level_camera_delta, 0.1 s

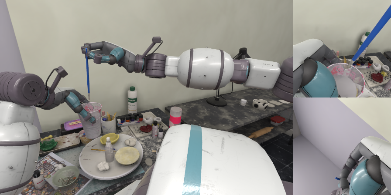R -183 74 493, -63 -2 -77, -75 -24 62, 0, tips 24 46 133, 28 64 136, 9 55 81. L -211 298 541, 59 77 26, 40 0 -92, 72, tips 21 -8 153, 30 -101 155, 6 -100 155. Camera 551, 1 39 92, 100 -2 0

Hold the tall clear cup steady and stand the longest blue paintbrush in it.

R500500500500500500500t500502500i500496498m500500500 L500499500500500500485t501491500i500505499m500503499
